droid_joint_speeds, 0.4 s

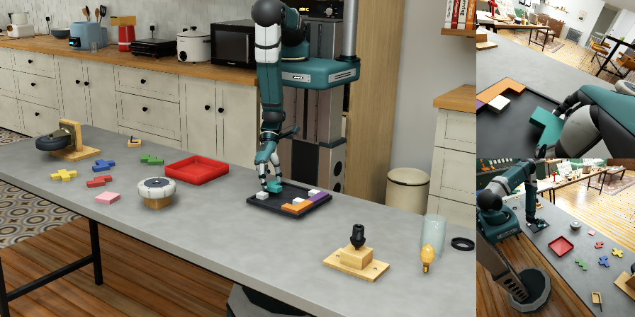R joints -24 69 132 -63 33, 393 181 900, 1 36 -93, 100 -3 0, 36, tips 15 12 124, 16 80 125, 6 45 63. Torso joints 864. Base. Camera 1722 1195 1561, -71 -62 -33, -66 76 -1

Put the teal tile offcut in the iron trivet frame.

[0.00, 0.03, -0.02, -0.01, 0.00, 0.79, 0.000, 0.000, 0.000, 0.000, 0.000, 0.000, 0.000, 0.000, 0.000, 0.000, 0.000, 0.000, 0.000]
